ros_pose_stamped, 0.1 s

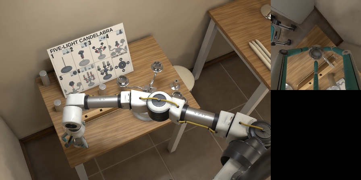R 642 184 81, 5 -2 -100, 99 -9 5, 64, tips 0 -38 200, 33 20 200, -33 19 199. Base. Camera 100 443 1552, 32 -39 -86, -73 -69 4
pose: {position: {x: 0.6422, y: 0.1836, z: 0.0807}, orientation: {x: 0.738, y: 0.675, z: 0.011, w: 0.027}}
gripper: {position: 0.0637}
thumb: {thumb_x: 0.0000, thumb_y: -0.0385, thumb_z: 0.1997}
index: {index_x: 0.0330, index_y: 0.0195, index_z: 0.1996}
middle: {middle_x: -0.0327, middle_y: 0.0192, middle_z: 0.1993}
base: {forward: 0.0000, left: 0.0000, turn_left: 0.000}

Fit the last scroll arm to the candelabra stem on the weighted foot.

pose: {position: {x: 0.6422, y: 0.1837, z: 0.0806}, orientation: {x: 0.738, y: 0.675, z: 0.010, w: 0.027}}
gripper: {position: 0.0568}
thumb: {thumb_x: 0.0000, thumb_y: -0.0325, thumb_z: 0.1997}
index: {index_x: 0.0285, index_y: 0.0160, index_z: 0.1996}
middle: {middle_x: -0.0282, middle_y: 0.0167, middle_z: 0.1993}
base: {forward: 0.0000, left: -0.0001, turn_left: 0.000}
